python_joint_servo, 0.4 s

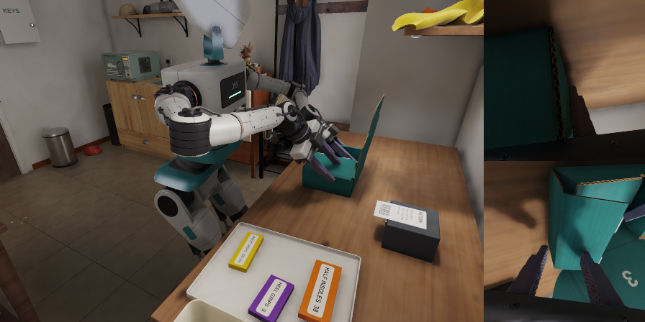R joints 94 50 -98 121 60 -53 98, 522 -96 95, 55 37 -75, 12 85 52, 54. L joints 67 47 -87 117 18 -64 77, 578 151 22, 79 -12 -60, 14 99 0, 16. Torso joints 278. Base. Camera 582 -932 519, -37 82 -44, 92 40 -2
right.servo_j([1.640, 0.879, -1.703, 2.111, 1.054, -0.925, 1.717])
right.gripper.move(0.054)
left.servo_j([1.162, 0.826, -1.523, 2.040, 0.310, -1.121, 1.348])
left.gripper.move(0.016)
torso.move(0.278)
base.move(0.000, 0.000, 0.000)

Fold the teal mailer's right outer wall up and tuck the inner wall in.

right.servo_j([1.642, 0.736, -1.719, 2.056, 0.962, -1.003, 1.825])
left.servo_j([1.107, 0.826, -1.539, 2.027, 0.180, -1.088, 1.406])
torso.move(0.276)
